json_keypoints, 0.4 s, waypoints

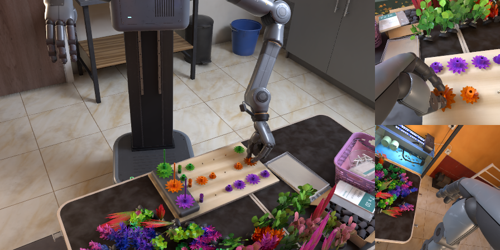R 500 -234 514, 0 0 -100, 100 0 0, 96, tips 17 -13 122, 29 106 123, 6 107 125, -18 107 121. L 463 334 36, 15 -43 -89, -81 -57 14, 0, tips 16 -34 124, 24 -57 125, 6 -44 71, -13 -40 63. Camera 1417 -81 929, -79 14 -60, 15 99 3
{"right": {"points": [500.4, -234.2, 634.4, 442.3, -234.2, 514.4, 558.3, -234.2, 514.3], "thumb": [16.9, -12.7, 121.9], "index": [29.1, 106.0, 123.5], "middle": [5.6, 107.0, 124.6], "ring": [-18.0, 106.8, 121.1]}, "left": {"points": [444.3, 385.7, 142.8, 454.7, 327.9, 37.6, 471.0, 339.2, 34.9], "thumb": [16.1, -33.7, 123.7], "index": [24.4, -56.9, 124.9], "middle": [5.6, -43.6, 70.9], "ring": [-13.2, -40.0, 63.0]}}

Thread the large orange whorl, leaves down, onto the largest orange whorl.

{"right": {"points": [500.5, -233.5, 634.3, 442.4, -233.6, 514.3, 558.4, -233.6, 514.2]}, "left": {"points": [453.0, 359.5, 189.1, 463.9, 301.7, 84.0, 480.3, 312.9, 81.5], "thumb": [18.0, -38.8, 122.6], "index": [24.4, -52.9, 123.9], "middle": [5.6, -43.6, 66.8], "ring": [-13.2, -41.0, 60.0]}}
